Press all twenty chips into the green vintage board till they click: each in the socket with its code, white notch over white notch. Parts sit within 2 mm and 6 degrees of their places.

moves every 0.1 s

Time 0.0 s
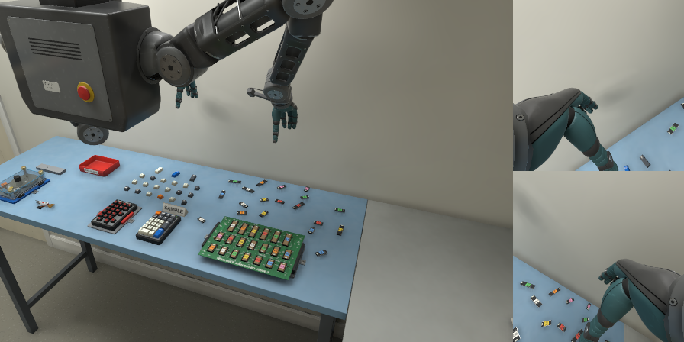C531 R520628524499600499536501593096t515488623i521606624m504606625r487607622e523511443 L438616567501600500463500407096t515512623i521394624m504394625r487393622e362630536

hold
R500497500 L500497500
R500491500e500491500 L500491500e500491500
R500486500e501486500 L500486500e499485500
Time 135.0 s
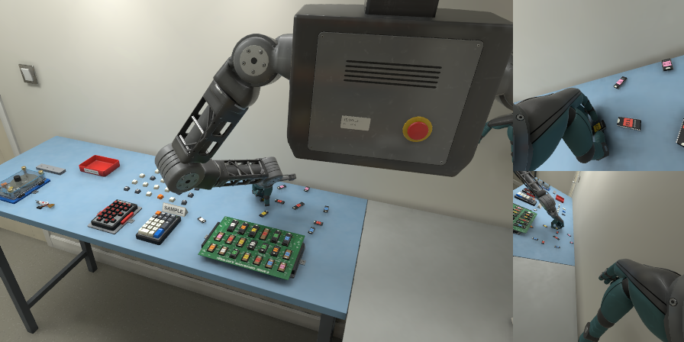C531 R672622484500600500440500580096t515488623i521606624m504606625r487607622e691504412 L509699526501600499525499403012t517472606i518434608m506457574r490460566e454614444

L500503500
hold
L500501500500501500500
hold
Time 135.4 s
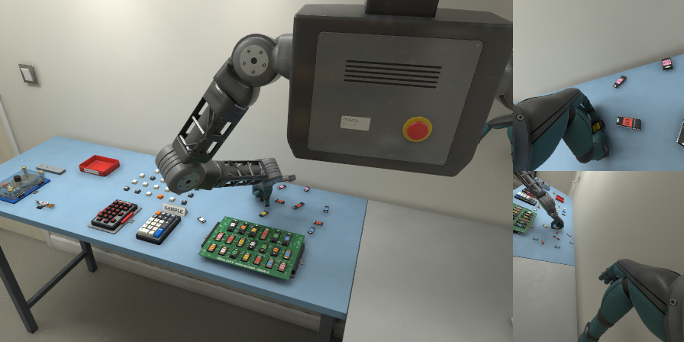C531 R672622484500600500440500580096t515488623i521606624m504606625r487607622e691504412 L509700526501600500525500403012t517472606i518434607m506457574r490460566e454614444

Lt500501500i499499501
Lt500495500i500504501
hold
L500501499t500496500i500504500
Lt500498500i501505500
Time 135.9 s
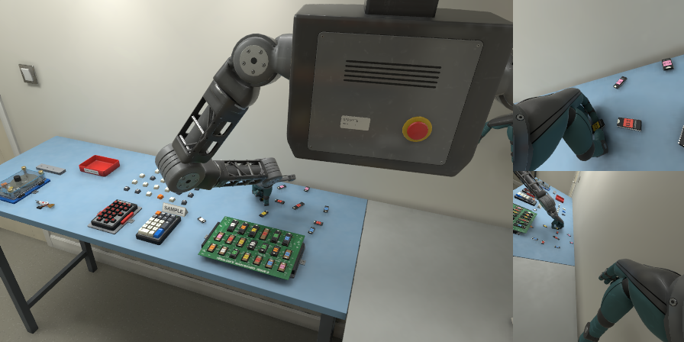C531 R672622485500600500440500580096t515488623i521606624m504606625r487607622e691504412 L509700526501600500525500403006t517468606i518437608m506457574r490460566e454614444

Li501505500
Lt500498500
Lt500501499i500501499
Lt500499498i500501498m500500497r500500497
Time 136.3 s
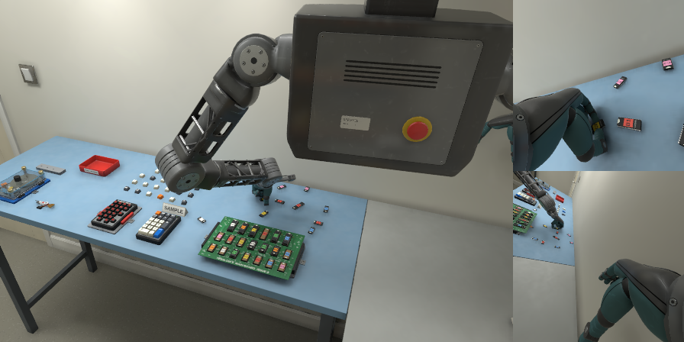C531 R672622485500600500440500580096t515488623i521606624m504606625r487607622e691504412 L509700526501600500525500403004t517468607i518440608m506457574r490460566e454614444

L500500498
L500493499t500497499i500503499m500500497r500500497
L500485499499501500500i500503500m500500497r500500497e491493504
L498476494493506499500m500500497
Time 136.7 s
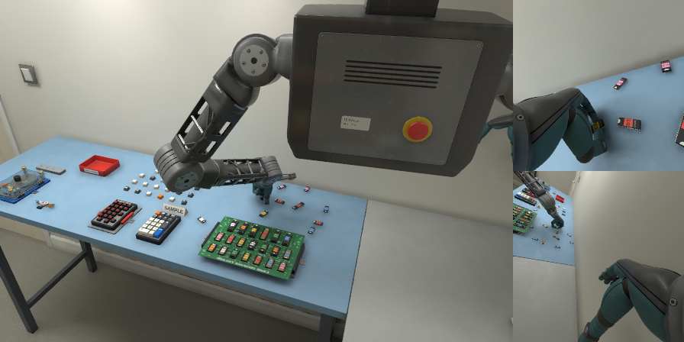C531 R672622484500600500440500580096t515488623i521606624m504606625r487607622e691504412 L510697525501600499524499403004t517467606i518440607m506457570r490460562e452613444

L496470485484514498500t501498499m500500497r500499498
L493471471476526499500i501503499m500500497r500499498
L493476458473536501500m500499498
L493485451474541503500
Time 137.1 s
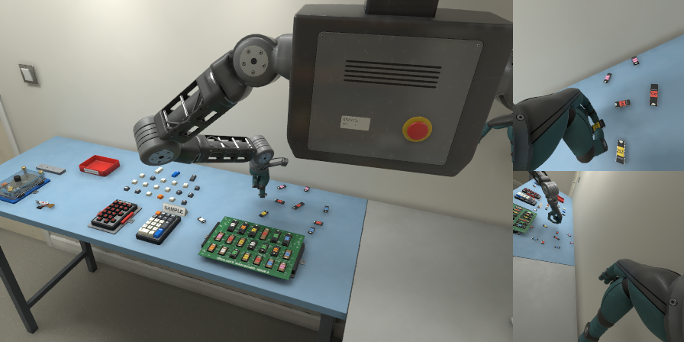C531 R672622485500600500440500580096t515488623i521606624m504606625r487607622e691504412 L507685513496595471491470405004t518467606i518440608m506456567r490459559e438598453

L493492448479542505500
L493497448485541506500
L493498447490541505500
L493500446496541502500
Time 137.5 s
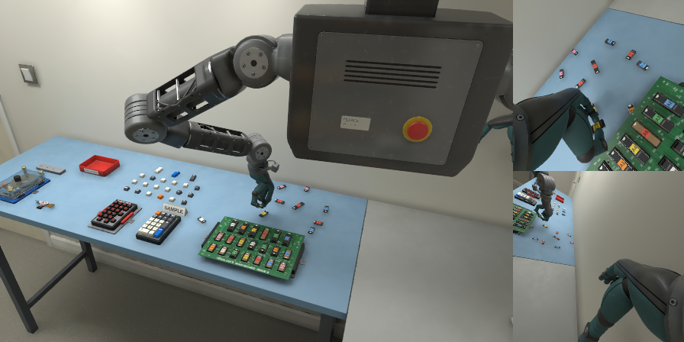C531 R672622484500600500440500580096t515488623i521606624m504606625r487607622e691504412 L503683491466586461444449435004t518467606i519440608m506456566r490459559e432588458

L491501446500541498500
L490502445503541493500
L490503446504541487500
L489507446503541481500
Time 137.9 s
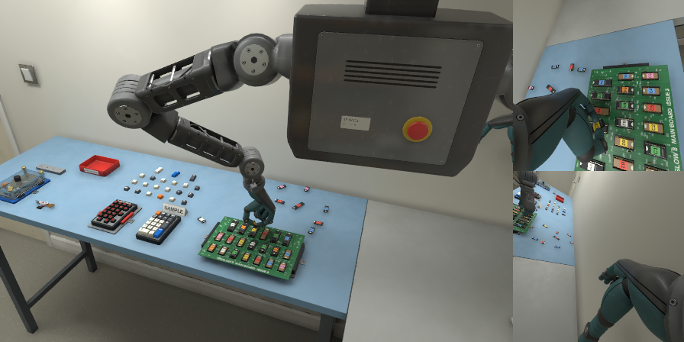C531 R672622484500600500440500580096t515488623i521606624m504606625r487607622e691504412 L499684469459591489412458478004t518467606i519440608m506456566r490459559e426575457

L489509449501539477500
L491508463499528481500
L494506479498516487500
L497506487498511490500
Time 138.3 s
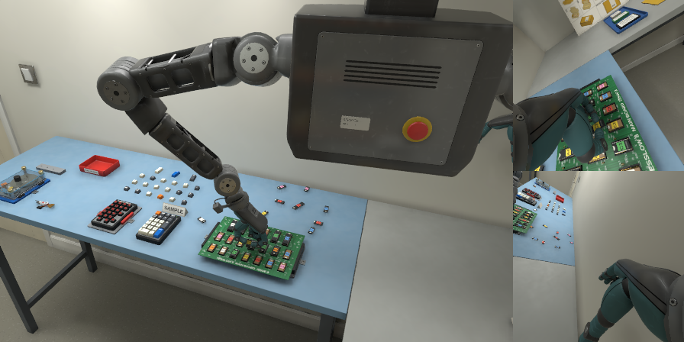C531 R672622484500600500440500580096t515488623i521606624m504606625r487607622e691504412 L497687453483599502403483517004t518467606i519440608m506456566r490459559e424566459

L497505488498510491500
L497505489498509491500
L497504492498507492500
L498503494498506494500
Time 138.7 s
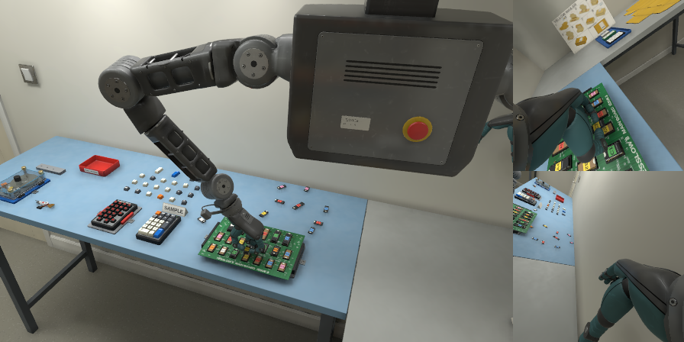C531 R672622484500600500440500580096t515488623i521606624m504606625r487607622e691504412 L496689449496600501405496530004t518467606i519440608m506456566r490459559e424566461

L499503495498504495500
hold
hold
hold
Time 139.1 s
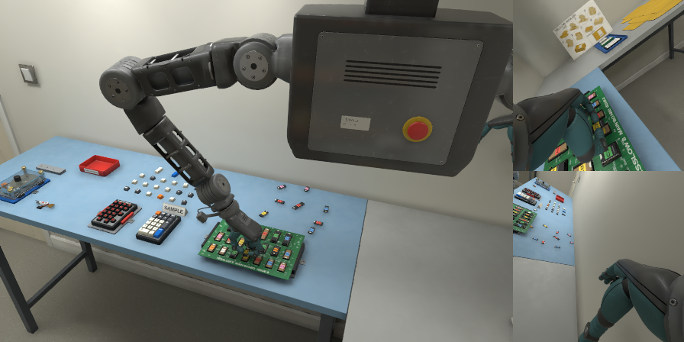C531 R672622484500600500440500580096t515488623i521606624m504606625r487607622e691504412 L496690447500600499406501533004t518467606i519440608m506456566r490459559e425567461

hold
Lt499498500i500504498
hold
hold
L499503501500502500500
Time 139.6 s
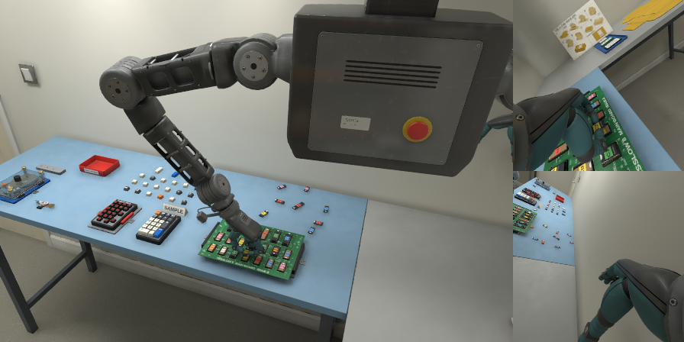C531 R672622484500600500440500580096t515488623i521606624m504606625r487607622e691504412 L496690447500600499406501533004t517467607i518440608m506456566r490459559e425567461

L499507501500504500500
L499508501
L499507500
L499504500
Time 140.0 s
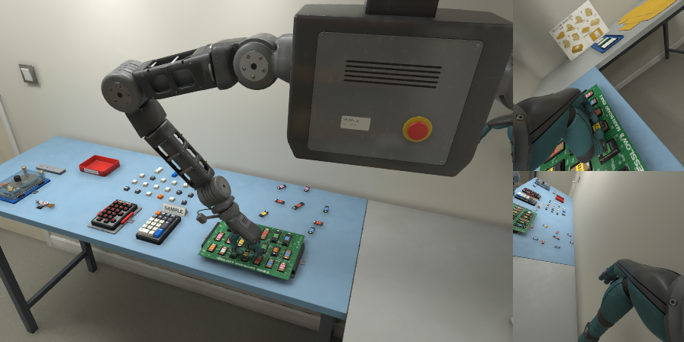C531 R672622484500600500440500580096t515488623i521606624m504606625r487607622e691504412 L496693448500600499407501536005t517468607i518440608m506456566r490459559e425569461

L500503500
hold
hold
hold
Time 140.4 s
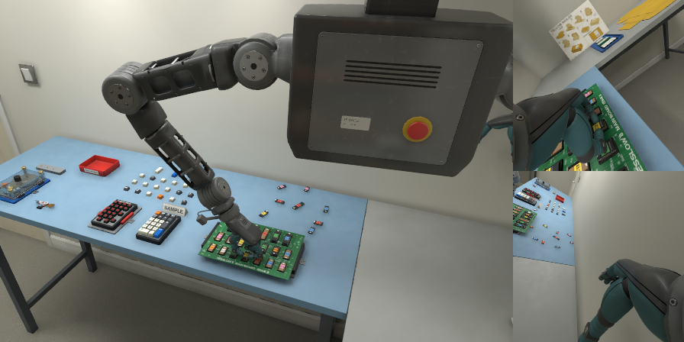C531 R672622484500600500440500580096t515488623i521606624m504606625r487607622e691504412 L496693448500600499407501536004t517467607i518440608m506456566r490459559e425570461

Lt500499499i500502499
Lt501500500i500501500
Lt500502500i500498500
Lt500505501i500496500
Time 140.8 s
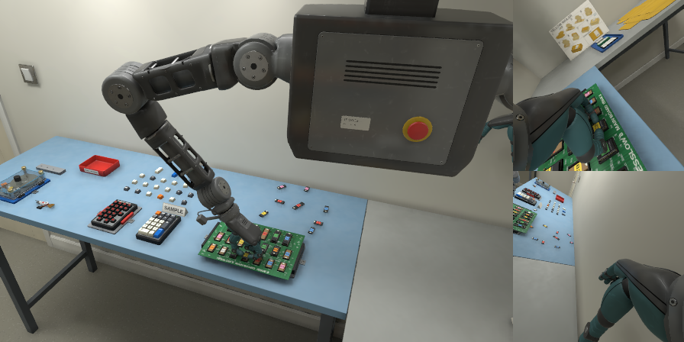C531 R672622484500600500440500580096t515488623i521606624m504606625r487607622e691504412 L496693448500600499407501537005t517468607i518440608m506456566r490459559e425570461

hold
Lt500503501
Lt500503501
Lt500503501
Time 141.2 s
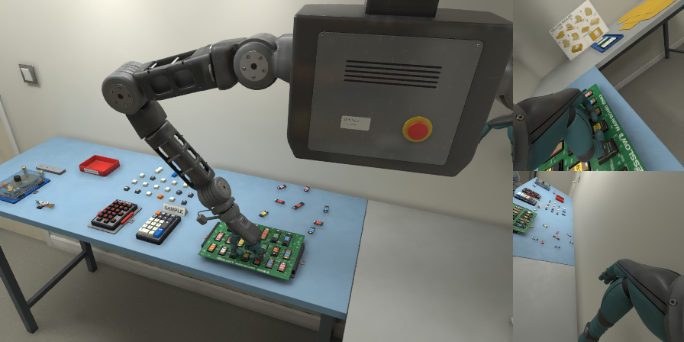C531 R672622484500600500440500580096t515488623i521606624m504606625r487607622e691504412 L496693447500600499407501537009t517469606i518436608m506456566r490459559e425570461

L499498500t500504501
L499492500
L500491500
Lt500499500i499499500m500501504r500501503
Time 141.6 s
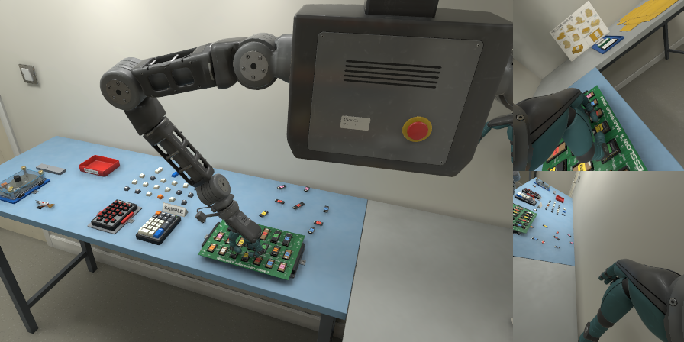C531 R672622484500600500440500580096t515488623i521606624m504606625r487607622e691504412 L495691448500600499407501536012t517473607i518436608m506456566r490459559e425567461

L501499500m500501505r500501505
Lt500498499m500500506r500501505
Lm500500504r500500504
Lt500495500i500505500m500500503
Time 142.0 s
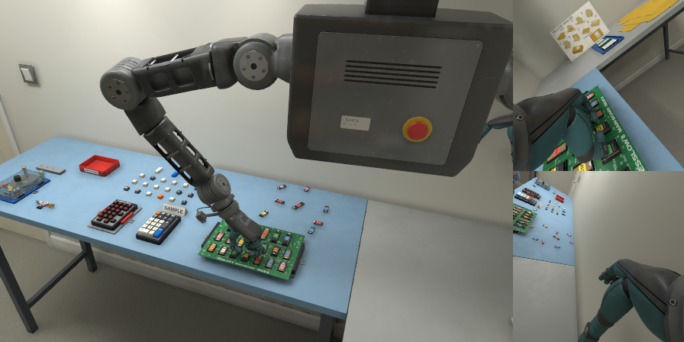C531 R672622484500600500440500580096t515488623i521606624m504606625r487607622e691504412 L495690448500600499407501537010t517471606i517435608m507457573r490460565e425567461

Lt500495500i501505500
Li501505500
Li501505500
Lt500499500i500505500
